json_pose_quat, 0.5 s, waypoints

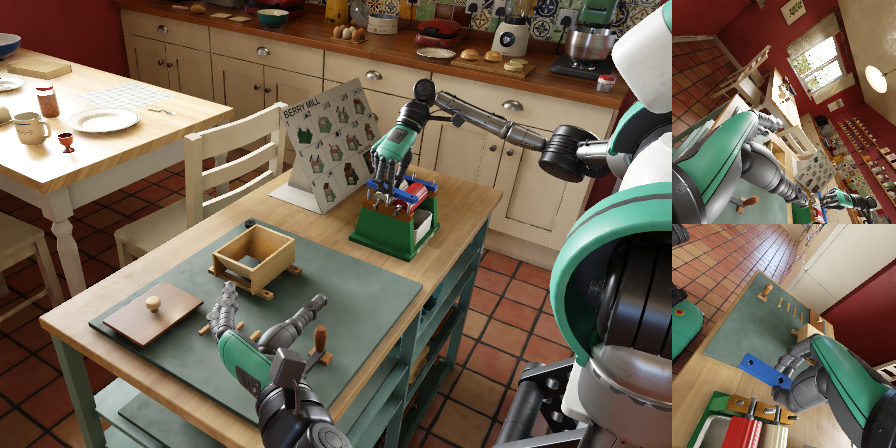R 525 -306 192, 2 2 -100, 16 99 2, 17, tips 15 28 124, 24 60 126, 6 60 125, -10 43 56, -22 41 51. L 410 279 322, 31 -95 8, -95 -30 12, 96, tips 15 12 123, 21 -106 124, 4 -106 125, -13 -107 122, -28 -104 102. Base. Camera 101 672 738, 43 -74 -52, -85 -53 5
{"right": {"position": [0.525, -0.306, 0.192], "rotation": [0.009, 0.080, 0.997, 0.009], "gripper": 0.017, "thumb": [0.015, 0.028, 0.124], "index": [0.024, 0.060, 0.126], "middle": [0.006, 0.060, 0.125], "ring": [-0.010, 0.043, 0.056], "little": [-0.022, 0.041, 0.051]}, "left": {"position": [0.410, 0.279, 0.322], "rotation": [0.464, 0.573, -0.365, 0.568], "gripper": 0.096, "thumb": [0.015, 0.012, 0.123], "index": [0.021, -0.106, 0.124], "middle": [0.004, -0.106, 0.125], "ring": [-0.013, -0.107, 0.122], "little": [-0.028, -0.104, 0.102]}, "base": [0.000, 0.000, 0.000]}

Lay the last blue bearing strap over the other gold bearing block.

{"right": {"position": [0.546, -0.341, 0.187], "rotation": [0.011, 0.009, 1.000, 0.007], "gripper": 0.002, "thumb": [0.017, 0.046, 0.119], "index": [0.022, 0.049, 0.122], "middle": [0.006, 0.054, 0.122], "ring": [-0.011, 0.043, 0.055]}}
